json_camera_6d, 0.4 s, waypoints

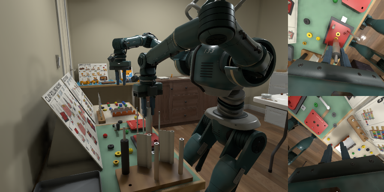R -128 -73 1012, 2 98 22, -98 -3 21, 26. L 18 68 741, 2 98 21, 88 -11 45, 24. Base. Camera 372, -1 -98 -22
{"right": {"position": [-0.128, -0.073, 1.012], "rotation": [-0.214, 0.216, -0.953, -0.977, -0.030, 0.212], "gripper": 0.026}, "left": {"position": [0.018, 0.068, 0.741], "rotation": [-0.468, -0.176, 0.866, 0.883, -0.113, 0.455], "gripper": 0.024}, "base": [0.000, 0.000, 0.000]}

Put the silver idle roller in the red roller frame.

{"right": {"position": [-0.128, -0.073, 1.012], "rotation": [-0.213, 0.216, -0.953, -0.977, -0.030, 0.212], "gripper": 0.026}, "left": {"position": [0.018, 0.075, 0.743], "rotation": [-0.469, -0.176, 0.866, 0.883, -0.112, 0.455], "gripper": 0.000}, "base": [0.000, 0.000, 0.000]}
